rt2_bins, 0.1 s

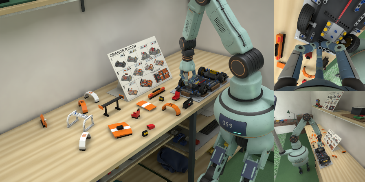R -118 -390 73, -4 -1 -100, 3 100 -1, 7, tips 0 -10 147, 12 7 146, -10 6 146. Base. Camera 1341 630 928, -63 -63 -45, -68 73 -5

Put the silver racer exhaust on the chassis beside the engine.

0 128 128 128 128 128 128 255 128 128 128 128 128 128 128 128 128 128 128 128
